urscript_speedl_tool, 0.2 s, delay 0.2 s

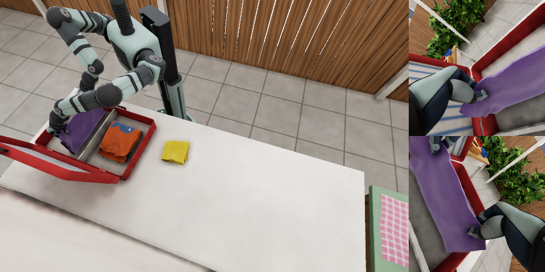R -633 926 713, 2 100 0, -100 2 -3, 3, tips 11 29 105, 18 44 106, 3 43 107, -11 39 103. L -703 924 530, 1 100 0, 100 -1 -10, 2, tips 17 -27 106, 14 -43 105, 4 -40 106, -11 -39 102. Base. Camera 1082, 0 87 48, 100 0 0

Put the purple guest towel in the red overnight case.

speedl(in_tool([-0.016, 0.052, 0.079, 0.11, -0.01, 0.01]), a=5) # right
rq_move(255) # right
set_thumb([0.000, 0.000, 0.000]) # right
set_index([0.000, 0.000, 0.000]) # right
set_middle([0.000, 0.000, 0.000]) # right
set_ring([0.000, 0.000, 0.000]) # right
speedl(in_tool([0.012, -0.052, 0.079, -0.12, 0.03, -0.01]), a=5) # left
rq_move(255) # left
set_thumb([0.000, 0.000, 0.000]) # left
set_index([0.000, 0.000, 0.000]) # left
set_middle([0.000, 0.000, 0.000]) # left
set_ring([0.000, 0.000, 0.000]) # left
set_base([0.000, 0.000, 0.00])
